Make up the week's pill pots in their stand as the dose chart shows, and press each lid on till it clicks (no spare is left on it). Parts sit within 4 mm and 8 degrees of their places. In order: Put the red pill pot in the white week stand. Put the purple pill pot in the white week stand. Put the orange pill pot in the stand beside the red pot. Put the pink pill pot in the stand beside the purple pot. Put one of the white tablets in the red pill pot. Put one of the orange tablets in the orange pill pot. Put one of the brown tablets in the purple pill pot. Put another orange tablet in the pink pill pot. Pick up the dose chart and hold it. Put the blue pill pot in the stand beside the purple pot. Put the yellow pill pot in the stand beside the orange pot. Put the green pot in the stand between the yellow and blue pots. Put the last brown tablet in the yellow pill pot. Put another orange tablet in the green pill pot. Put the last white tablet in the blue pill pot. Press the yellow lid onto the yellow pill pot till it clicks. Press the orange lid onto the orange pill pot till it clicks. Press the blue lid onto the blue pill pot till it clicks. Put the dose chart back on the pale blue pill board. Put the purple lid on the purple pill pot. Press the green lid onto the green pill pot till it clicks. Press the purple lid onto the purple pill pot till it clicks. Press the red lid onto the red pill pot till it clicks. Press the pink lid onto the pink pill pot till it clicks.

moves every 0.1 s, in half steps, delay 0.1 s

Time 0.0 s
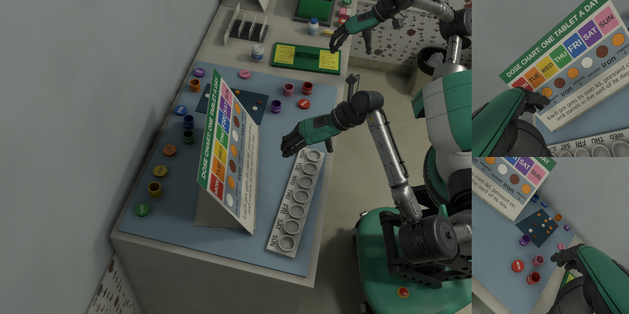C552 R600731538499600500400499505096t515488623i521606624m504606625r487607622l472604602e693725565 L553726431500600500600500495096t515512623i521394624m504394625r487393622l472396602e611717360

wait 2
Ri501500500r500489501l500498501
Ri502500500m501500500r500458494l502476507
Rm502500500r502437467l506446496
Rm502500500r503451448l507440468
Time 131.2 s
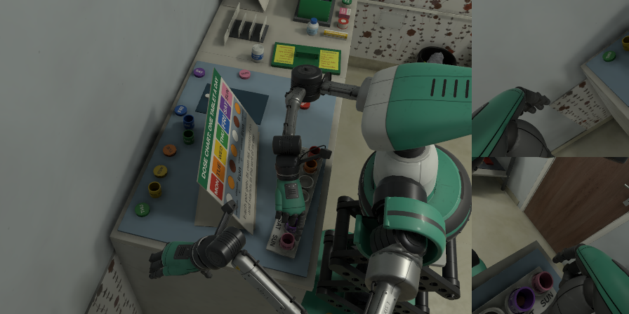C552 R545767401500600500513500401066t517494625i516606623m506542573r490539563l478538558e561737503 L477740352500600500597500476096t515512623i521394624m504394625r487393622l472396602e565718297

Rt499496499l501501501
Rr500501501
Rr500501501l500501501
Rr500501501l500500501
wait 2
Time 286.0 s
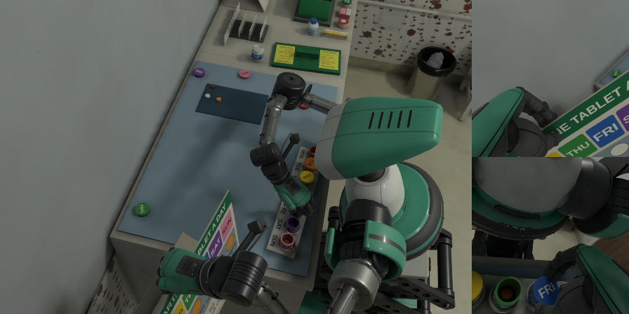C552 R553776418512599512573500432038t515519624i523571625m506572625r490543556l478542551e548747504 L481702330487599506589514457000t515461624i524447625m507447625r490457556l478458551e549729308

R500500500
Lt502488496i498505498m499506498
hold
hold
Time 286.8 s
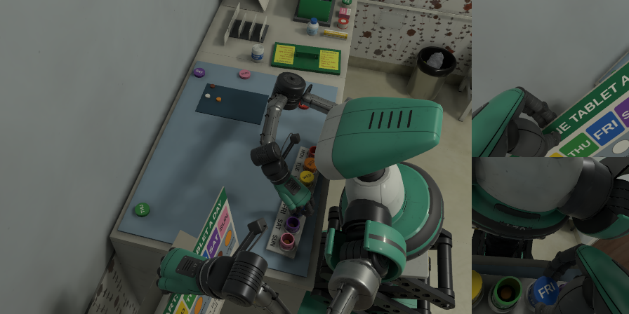C552 R553777418511599511573499432037t515519624i524571625m506571625r490543556l478542551e548747505 L481702330487599506589514457000t516461624i524446625m506448625r490457556l478458551e549729308

R501508502t503534489i498482495m500483494r500500499
R500508500t503532490i498483495l501500499
R500510500t503531491m499484495
R501514502t503529492i498485496m499485496
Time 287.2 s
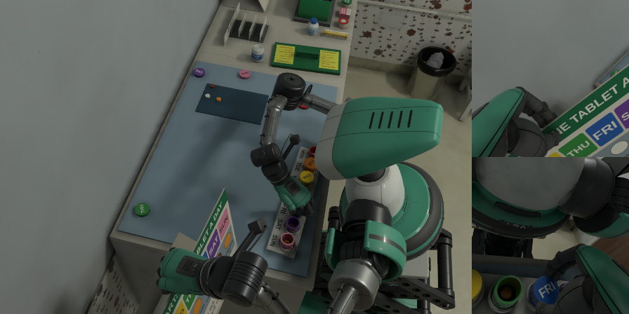C552 R553778418511599511573499432036t514520624i524570625m507571625r490543556l478542551e548748505 L481702330487599506589514457000t516461624i524446625m506448625r490457556l478458551e549729308

R501516502t503527493i498486497m499487496r500501500 Lt501489496m499505497
Rt503525494i498487497m500488497e501502504
Rt503523494i498488497
R501502502m500489497
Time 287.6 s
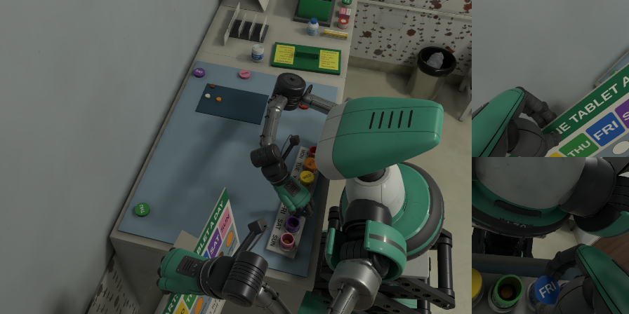C552 R553778418511599510573499432036t515520624i524570625m506571625r490543556l478542551e548748505 L481702330487599506589514457000t515461624i523446625m506448625r490457556l478458551e549729308

R501494502t501517497i498491498m500492498
R501492502t500506499i499497499m500497499
R503492501t500499500i500501500m500501500
Ri500501500
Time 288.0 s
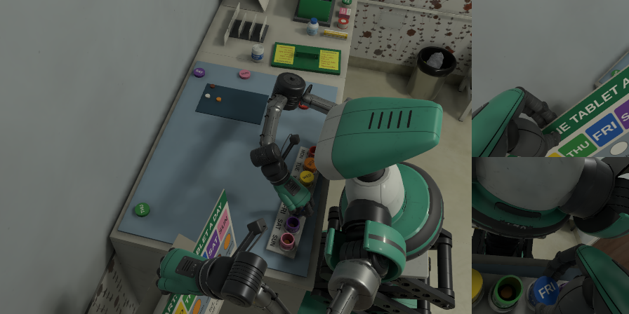C552 R553777418511599511573499432038t515519624i524570625m506571625r490543556l478542551e548747505 L481702330487599506589514457000t515461624i523446625m505448625r490457556l478458551e549729308

Rt500499500i500502500m500502500
Rt500498500i500502500m500502500
Rt500495500i500506500m500506500r500499501l500499501
Rt500496500i500506500r500500503 Lt500489496
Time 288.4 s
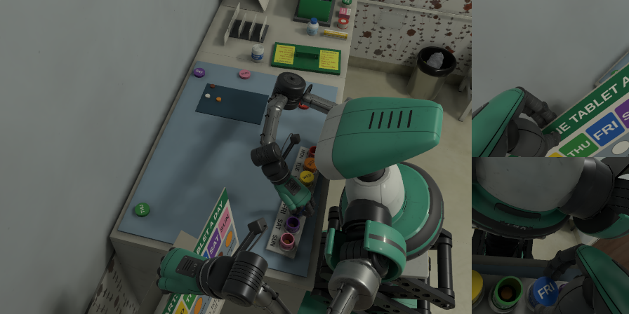C552 R553777418511599511573499432043t515516624i524574625m506574625r490543556l478542551e548747505 L481702330487599506589514457000t515461624i523446625m505448625r490457556l478458551e549729308

Rt500498500r500499504l500498505
Rr500499503l500499504
R500500500t501501500r500497504
Rr500498504l501499503
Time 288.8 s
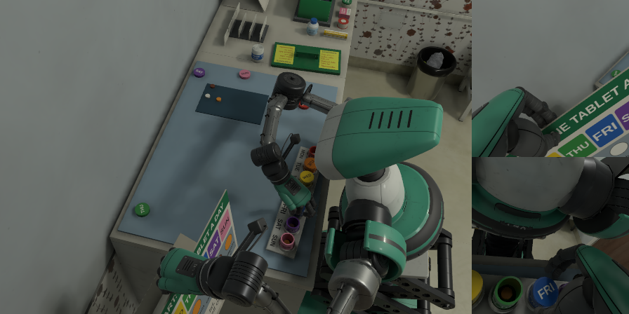C552 R553777418511599511573499432051t515513624i524579625m506579625r490542560l478540555e548747505 L481702330487599506589514457000t515461624i523446625m505448625r490457556l478458551e549729308

Rt500501500r500498503
R499486503t500498500i500503500m500503500r500500502l501499503
R498464507500502500500r500500502e506480504
R488456526500510500500
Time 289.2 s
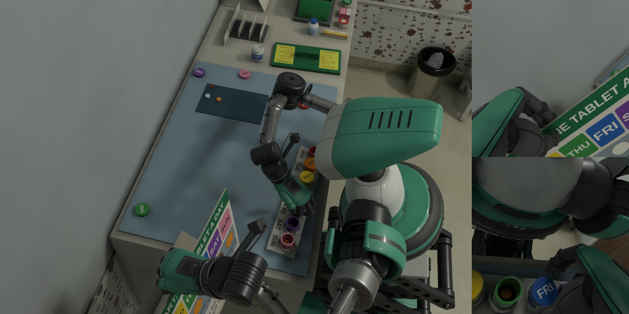C552 R552775418511599511573499432053t515513624i524580625m506580625r490540564l479538558e548747505 L481702330487599506589514457000t515461624i523446625m505447625r490457556l478458551e549729308

R471464555501524502500l500501501
R462482577500534500500
R459494583500538500500
R462500577500538500500e554504568
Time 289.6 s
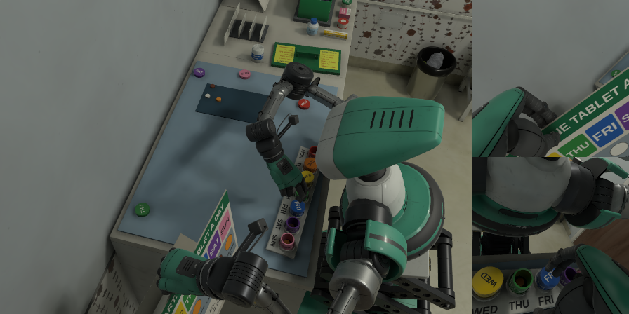C552 R546769430512599508559499419055t515512624i524582625m506582625r490540566l479539560e554745514 L481702330487599506589514457000t515461624i523446625m505447625r490457556l478458551e550729307

R464502570502538499500e553500560
R466502565502540499500e552502551
R467504563500540500500e550506544
R469502562500538500500e551504541
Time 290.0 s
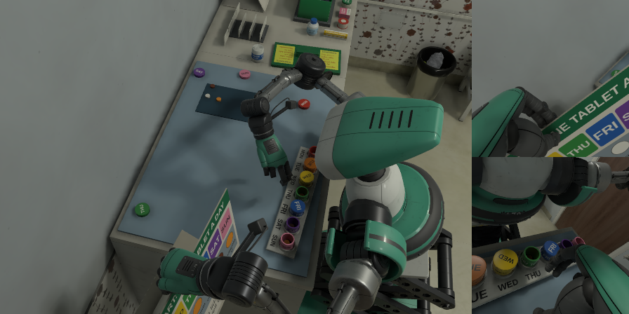C552 R539769445515599505534499406055t515512624i524582625m506582625r490540566l479539560e565746527 L481702330487599506589514457000t515461624i523446625m505447625r490457556l478458551e549729308

R470504560500538500500
R472502557502538499500
R473502554503540501500
R475502554501540502500
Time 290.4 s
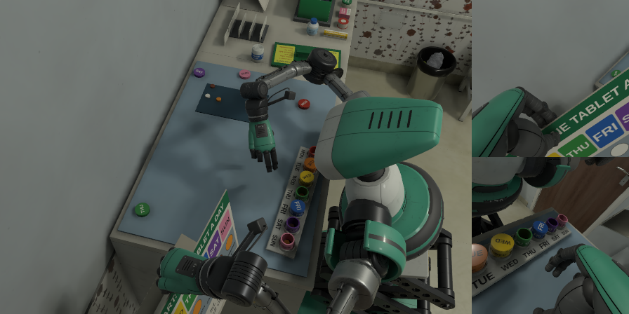C552 R532770457516599500506499400055t515512624i524582625m506582625r490540566l479539560e576747535 L481702330487599506589514457000t515461624i523446625m505447625r490457556l478458551e549729308

R474502552500538500500
R474502552500538500500
R474502552502538499500
R475502549500538500500e539494514
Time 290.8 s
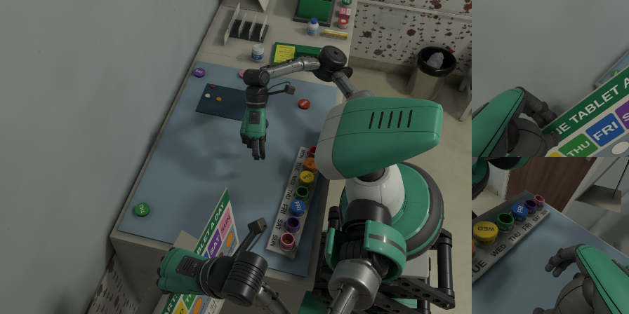C552 R526771468515599495477499403055t515512624i524582625m506582625r490540566l479539560e585748540 L481702330487599506589514457000t515461624i523446625m505447625r490457556l478458551e549729308

R477502549500540500500
R477500549501540502500
R477502549503538501500
R475500549502538499500
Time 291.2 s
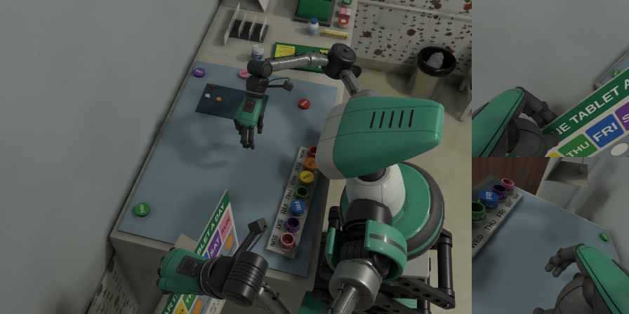C552 R521771478514599491450499413055t515512624i524582625m506582625r490540566l479539560e593748543 L481702330487599506589514457000t515461624i523446625m505447625r490457556l478458551e550729308

R476500547500540500500
R478500546501540502500
R478500546501538502500
R476498547500538500500
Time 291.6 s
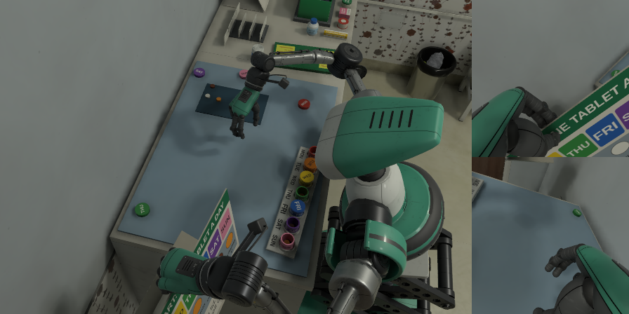C552 R517772487511599488430499428055t515512624i524582625m506582625r490540566l479539560e599749544 L481702330487599506589514457000t515461624i523446625m505447625r490457556l478458551e549729308

R476500547500538500500
R484500538502530499500
R493498517503516501500
hold
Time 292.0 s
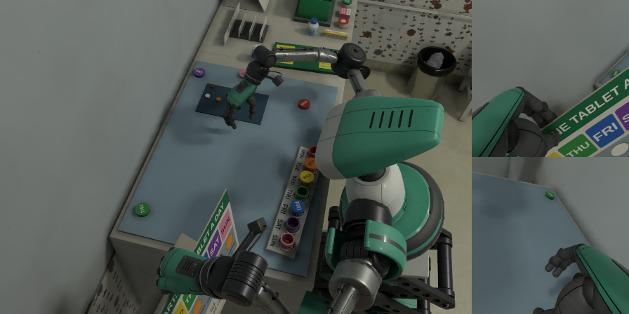C552 R512772497508599485413500450055t515512624i524582625m506582625r490540566l479539560e603749545 L481702330487599506589514457000t515461624i523446625m505447625r490457556l478458551e549729308

Lt499489496
hold
R495500510500508500500
R487500528499522498500
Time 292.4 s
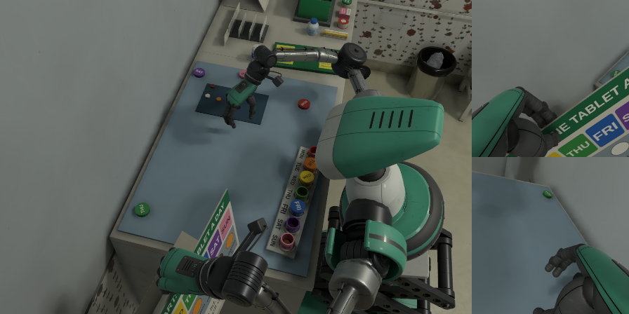C552 R512772496507599486413500451055t515512624i524582625m506582625r490540566l479539560e603749545 L481702330487599506589514457000t514461624i523446625m505447625r490457556l478458551e549729308

R479500543499534498500
R477500549500540500500
R477500549501540502500
R478498546501538502500
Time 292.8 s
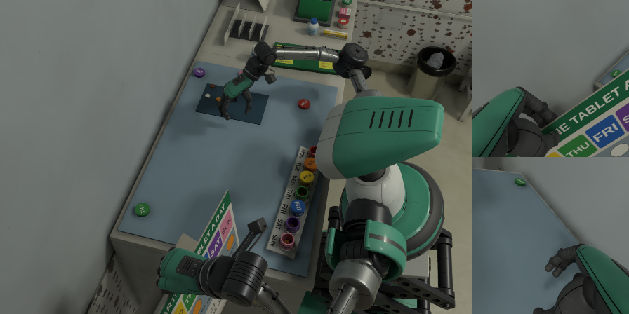C552 R507772505504599484403500474055t515512624i524582625m506582625r490540566l479539560e604749545 L481702330487599506589514457000t514461624i523447625m505447625r490457556l478458551e549729308

R478498546500538500500e500492500
R476500547500540500500e497490499
R476498547500540500500
R476498547502540499500
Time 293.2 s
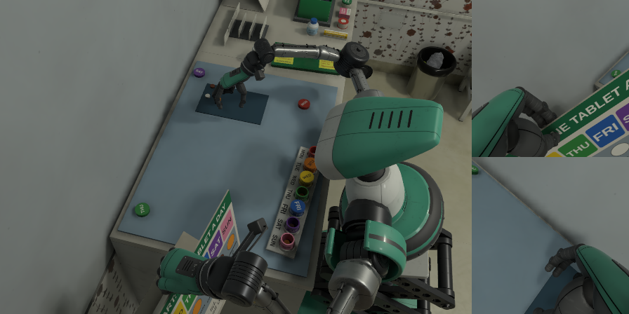C552 R502772515500598483400500503055t515512624i524582625m506582625r490540566l479539560e605748545 L481702330487599506589514457000t514461624i523447625m505447625r490457556l478458551e549729308

R475500549503540501500
R475500549503538501500
R476500551500538500500
R476500551500538500500
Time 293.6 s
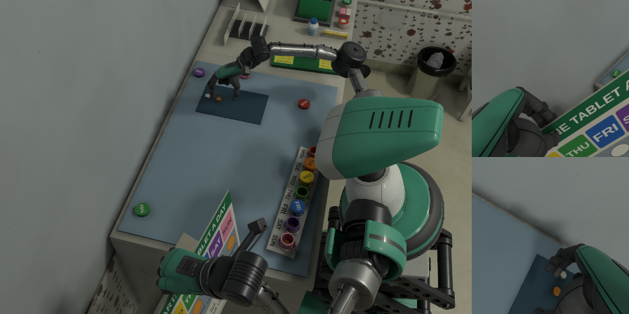C552 R496772526495599484405500531055t515512624i524582625m506582625r490540566l479539560e602748545 L481702330487599506589514457000t514461624i523447625m505447625r490457556l478458551e549729308

R474500552502540499500
R475500554502540499500
R473500554501540502500
R471500555501538502500
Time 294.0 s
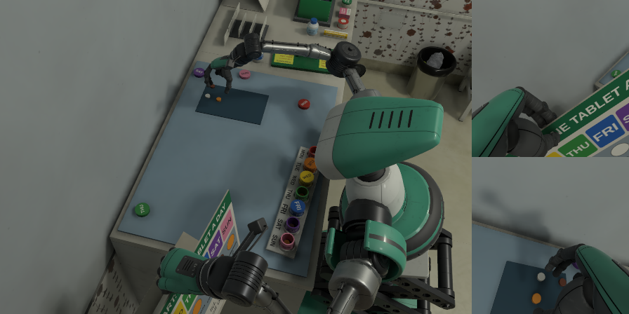C552 R491772536492599485416501554055t515512624i524582625m506582625r490540566l479539560e597747544 L481702330487599506589514457000t514461624i523447625m505447625r490457556l478458551e549729308

R470502558502538499500e466490489
R468504560502540499500e463486486
R467504563503540501500
R465506568501540502500
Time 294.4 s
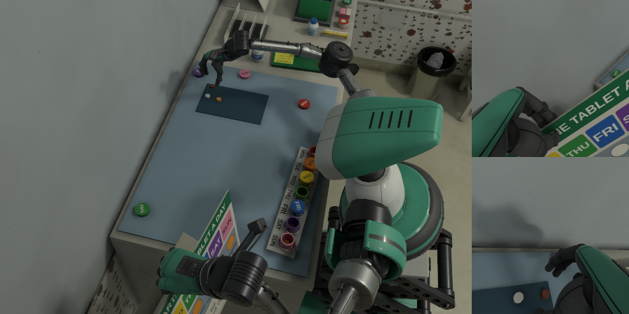C552 R484773550487599489437501578055t515512624i524582625m506582625r490540566l479539560e590745541 L481702330487599506589514457000t514461624i523447625m505447625r490457556l478458551e549729308

R464512570500538500500
R461514574502536499500
R463512569503532501500
R468512560503526501500
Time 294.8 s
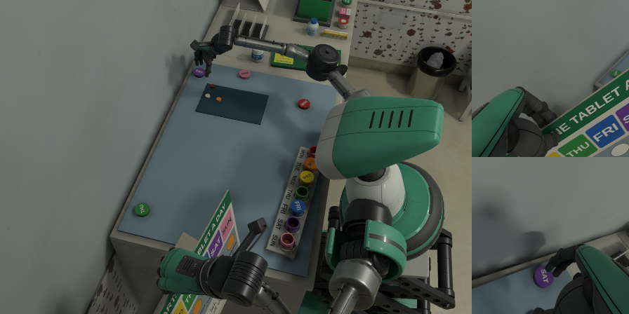C552 R476775565485599492460501592055t515512624i524582625m506582625r490540566l479539560e578744536 L481702330487599506589514457000t514461624i523447625m505447625r490457556l478458551e549729308

R479508542503518501500
R490502520
Lt501490496m500506496
hold
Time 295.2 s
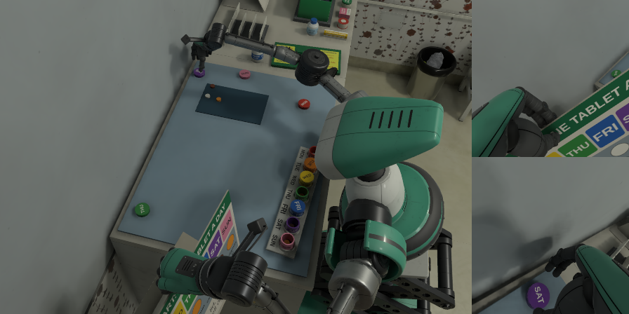C552 R472777572484599495470501596055t515512624i524582625m506582625r490540566l479539560e569744530 L481702330487599506589514457000t514461624i523447625m505447625r490457556l478458551e549729308

hold
R500522500
R501544502
R503550503
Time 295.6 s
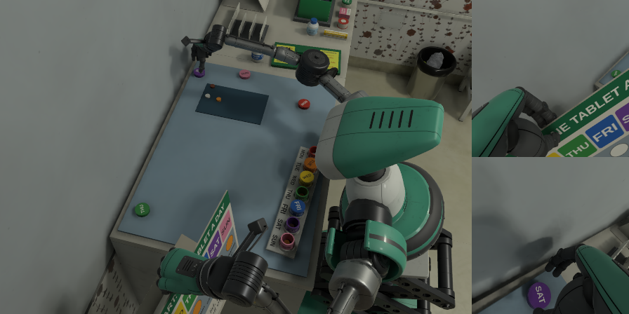C552 R472780572484599495470500595055t515512624i524582625m506582625r490540566l479539560e569745530 L481702330487599506589514457000t514461624i523447625m506448624r490457556l478458551e549729308

R503538501t500503500i500497500m500497500
R502522499t500509500i500491500m500492500
R501510497t500503500i499499500m500499500
Rt500507500i499497500m500497500r500501499l500500499
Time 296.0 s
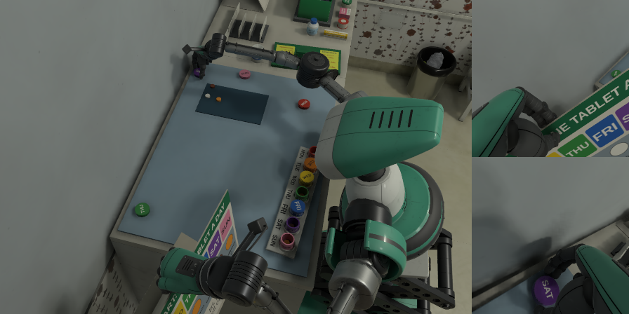C552 R472787573484599495470500595045t515517624i524576625m506577625r490540566l479539560e571748532 L481702330487599506589514457000t515461624i523447625m506448624r490457556l478458551e549729308

R501500502t500503500i500496500m500496500r500501501l500499500
R501500502t500504500i500495500r500500501
Rt500499500i500499500m500498500e500492500
Rt500506499i500499500r500500499l500501499
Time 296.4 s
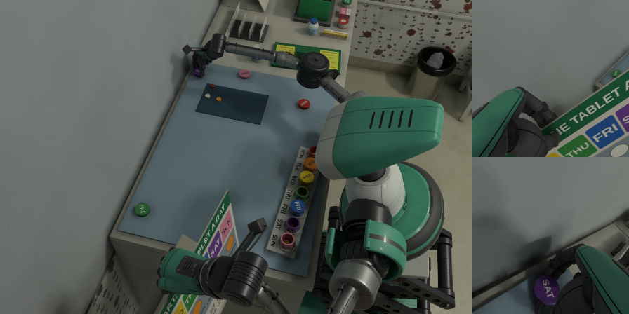C552 R472787573484599495470500595041t515519625i524574625m507575625r490540566l479538560e570749532 L481702330487599506589514457000t514461624i523447625m506448624r490457556l478458551e549729308

Rt501512498i500496499m499496499r500500497l501501498
Rt501515497i499494499m499494498l501500497
Rm500493498r500500497l501500497
Rt501513497i499492499m500491498r500500497
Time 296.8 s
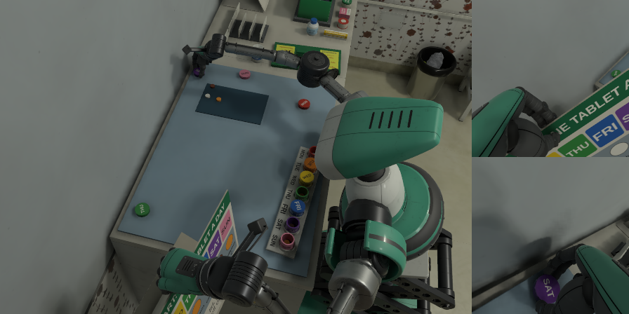C552 R472787573484599495470500595038t515522624i524574625m506575625r490540563l479539557e571748532 L481702330487599506589514457000t515461624i523447625m506448624r490457556l478458551e549729308

Rr500500497l500500498
R500496500r500500497l500500498
R500478500m500493499r500500497l500501498
R504454501t500509498i499495499m500495499l500501498
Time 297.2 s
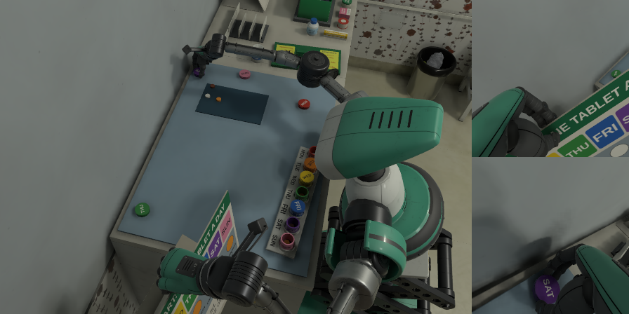C552 R472786573484599495470500595038t515522624i524574625m506574625r491540560l479539554e571748532 L481702330487599506589514457000t514461624i523447625m506448624r490457556l478458551e549729308

R515430499499500498500r499501498l500501498
R531422497501500496500l500501498
R557432492502500495500r500501498
R579450491502500493500
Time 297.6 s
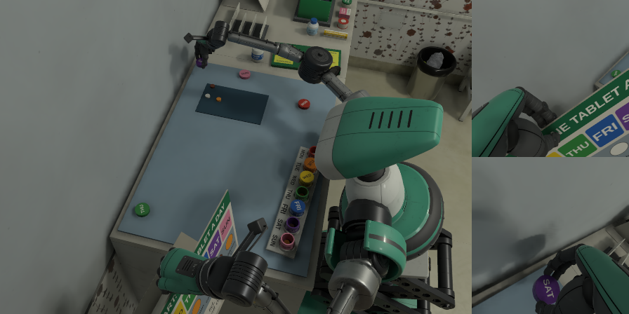C552 R475774572485599495470500595038t515521624i523574625m506574625r490541558l479541552e572743532 L481702330487599506589514457000t515461624i523447625m506448624r490457556l478458551e549729308

R595466492502500493500t501512498m500494499r500501499l500501499e583490542
R598474490501500491500t501514498i499494499r499502499
R602478489500500489500i499493499m500493498
R602480487500500489500
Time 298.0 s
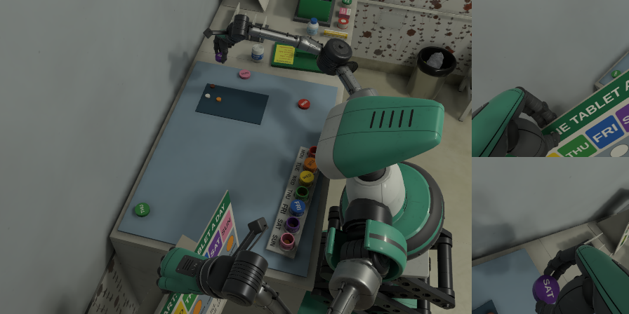C552 R496765570490600498470499595038t515522624i523574625m506574625r490542556l478542551e588741540 L481702330487599506589514457000t515461624i523447625m506448624r490457556l478458551e550729308

R600480488501500491500t501514497
R598484488501500491500m500494498
R592490490501500491500
R584494491499500492500t501513498i500494499
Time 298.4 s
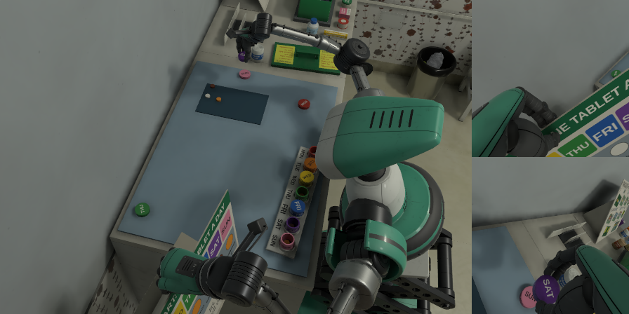C552 R516762567496600499470499595038t515521624i523573625m506574625r490543556l478542551e604744545 L481702330487599506589514457000t515461624i523447625m506448624r490457556l478458551e550729307

R571502491500500494500
R555508493
R533508497i499494499
Rt500510498i499495499m500495499
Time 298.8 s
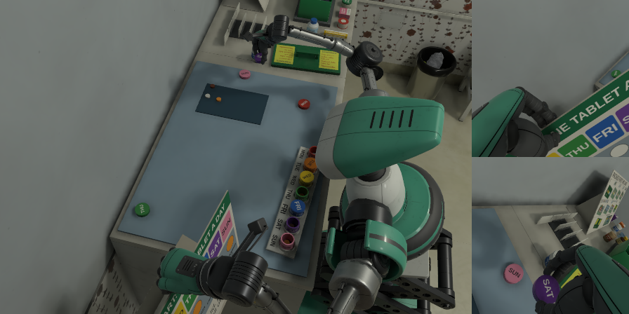C552 R530763566499600500470499596038t515521625i524573625m506574625r490543556l478542551e616748546 L481702330487599506589514457000t515461624i523447625m506448624r490457556l478458551e550729307

Rt500507498i499496499m500496499
R500500500499500498500m500497499
R500502500t500508498
Rt500510498m500496499 L502498499
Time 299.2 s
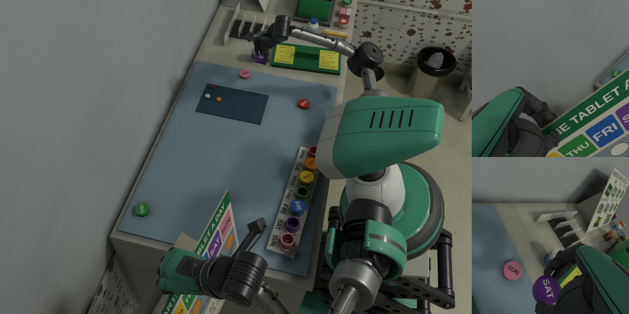C552 R530763566500600500470500596038t515521624i524573625m506574625r490543556l478542551e617748546 L481702330487599506589514457000t515461624i523447625m506448624r490457556l478458551e550729307

R500502500e506486498 L500500500e503498497
Re510476499 Le511492490
R502498499e514468497 L503498501e518486485
Re514464497 Le525484480
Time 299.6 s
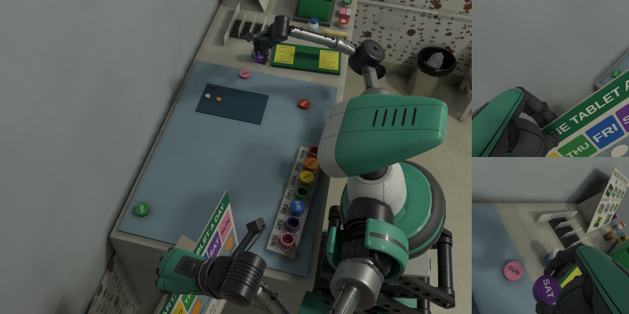C552 R530763566500600500470500596038t515521624i524574625m506574625r490543556l478542551e618746546 L481702330487599506589514457000t514461624i523447625m506448624r490457556l478458551e550729307

Re516460496 Le527480480
Re516456496 Le531476480
Re513456495 Le531476480
Re511454496 Le530474483
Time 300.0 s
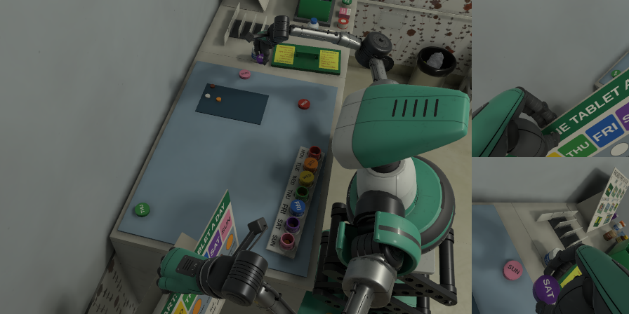C552 R530763565500600500470500595038t515521624i524574625m506574625r490543556l478542551e621737545 L481702330487599506589514457000t515461624i523447625m506448624r490457556l478458551e556725303

Re511454496 L502498499e530470483
Rt501511498i499495499m500495499e511454496 Le531470485
R502500499t501510498e509458497 L502496499e527470486
Re508464497 Le524474489
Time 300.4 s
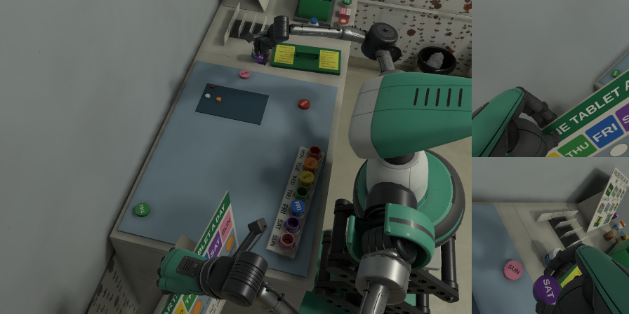C552 R530763566500600500470500596038t515521624i523574625m506574625r490543556l478542551e623727544 L481702330487599506589514457000t514461624i523447625m506448624r490457556l478458551e563719299

Re506470498 L502496499e518480491
R503498501e504478499 Le513486495
Re503488497
R500498500
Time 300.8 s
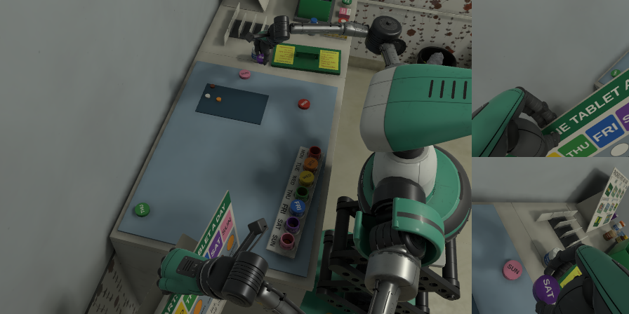C552 R531763566500600500470500596038t515521624i523574625m506574625r490543556l478542551e624721543 L481702330487599506589514457000t515461624i523447625m506448624r490457556l478458551e567714297

L503494501
hold
hold
hold
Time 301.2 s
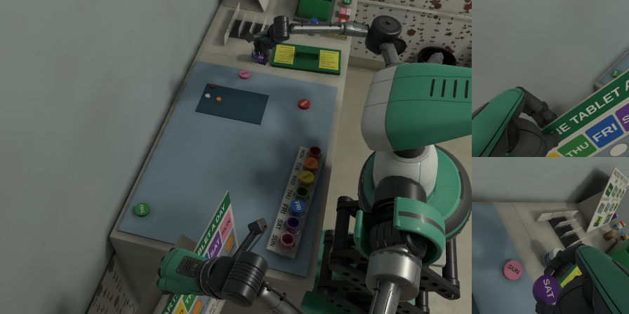C552 R530763566500600500470500596038t515521624i523574625m506574625r490543556l478542551e624720543 L481702330487599506589514457000t515461624i523447625m506448624r490457556l478458551e567714297

L507494519
L512494538500498500500
L514494557500496500500i499506498m500505498
L518494566500496500500
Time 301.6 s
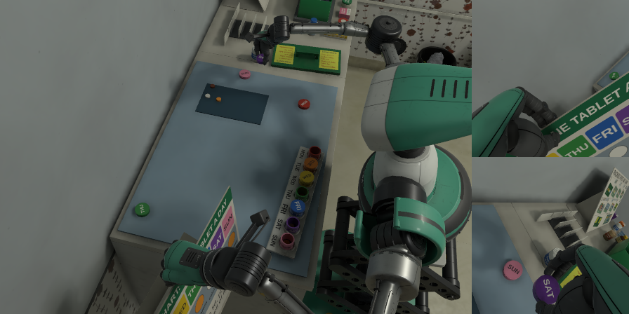C552 R530763565500600500470500596038t515521624i523574625m506574625r490543556l478542551e624720543 L482702335487599506590514458000t514461624i523447625m506448624r490457556l478458551e567714297

L520496578500496500500
L523496585499494498500
L524494589499494498500
L524494589499492498500t501489497m499506497
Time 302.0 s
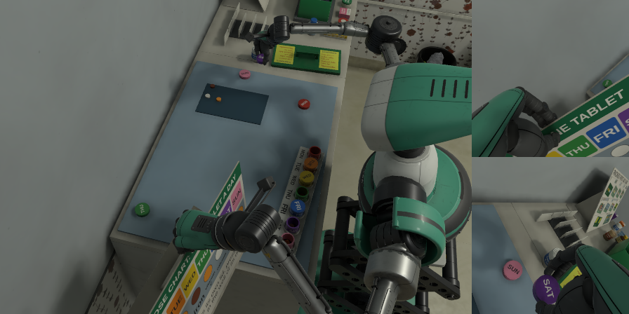C552 R530763566500600500470500596038t515521624i523574625m506574625r490543556l478542551e624720543 L486702352488599505591513462000t514461624i524448625m506447625r490457556l478458551e565712298

L522494590500492500500
L522494590500492500500
L522494590499492498500e469466531
L524496589499492498500e470462534
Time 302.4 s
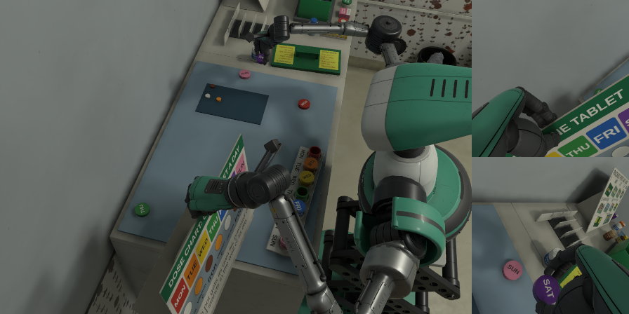C552 R530763566500600500470500596038t515521624i523574625m506574625r490543556l478542551e624720543 L490701369488599504593513466000t514462624i524448625m506447625r490457556l478458551e559707303

L524494589500490500500
L525494591500490500500
L523494592499490498500
L522496590499492498500
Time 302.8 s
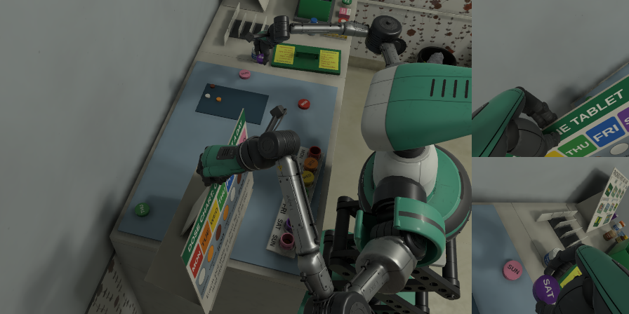C552 R530763566500600500470500596038t515521624i523574625m506574625r490543556l478542551e624720543 L496701390489599502596511474000t514461624i524448625m506447625r490457556l478458551e552700311

L522496590499492498500e471456562
L524494589500490500500
L524494589500490500500
L524496589499492498500
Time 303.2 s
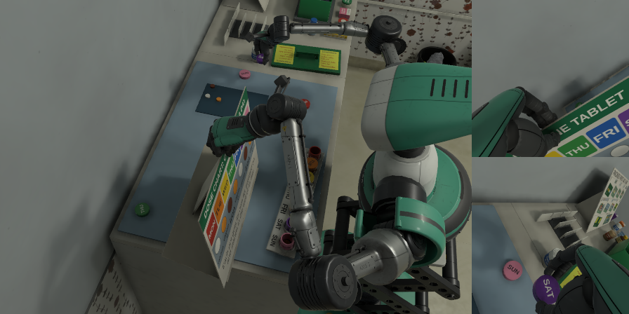C552 R530763566500600500470500596038t515521624i523574625m506574625r490543556l478542551e624720543 L500700409490599501598510480000t514461624i524448625m506447625r490457556l478458551e545691325

L521496588499492498500
L521496586500492500500e489466576
L521496582502494499500e495468574
L520494572502494499500
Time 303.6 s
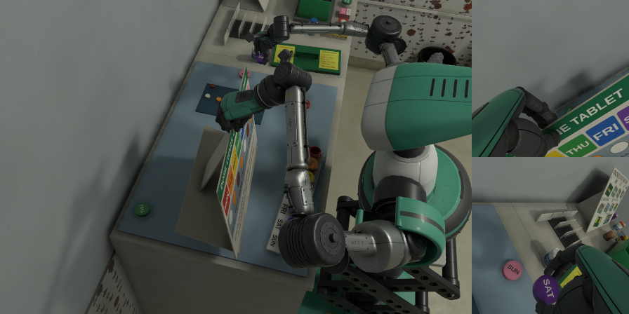C552 R530763566500600500470500596038t515521624i523574625m506574625r490543556l478542551e624720543 L505700428491600500599509486000t514461624i524448625m506447625r490457556l478458551e541684341

L514494544
L505496515
hold
hold
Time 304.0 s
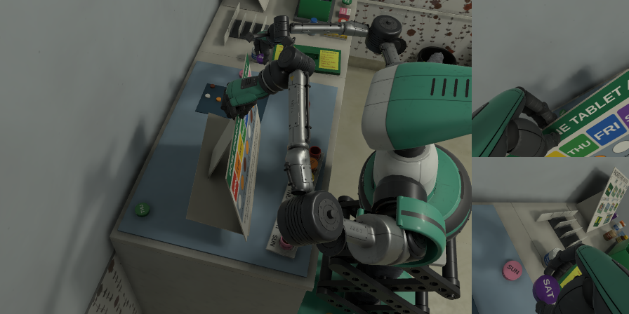C552 R530763566500600500470500596038t515521624i523574625m506574625r490543556l478542551e624720543 L507700436491600500599509488000t514462624i524448625m506447625r490457556l478458551e540681351

hold
hold
hold
L502496499
